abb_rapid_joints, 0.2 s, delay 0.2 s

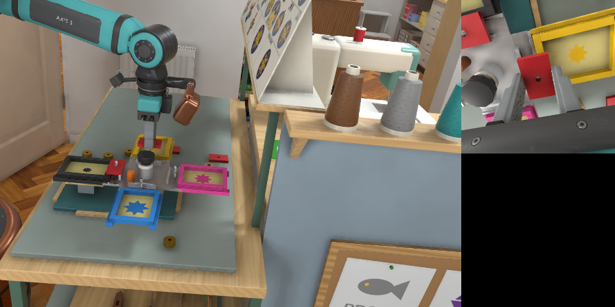R joints 28 12 86 0 82 -18, 699 -340 128, 0 1 -100, 19 98 1, 33. Camera 641 -1324 620, 22 86 -46, 97 -19 11
MoveAbsJ [28.1,12.3,86.0,0.4,81.6,-17.5], vmax, fine, tool0;
g_MoveTo 32.9;

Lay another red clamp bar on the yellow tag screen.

MoveAbsJ [28.6,12.7,86.2,0.0,81.0,-18.3], vmax, fine, tool0;
g_MoveTo 23.0;
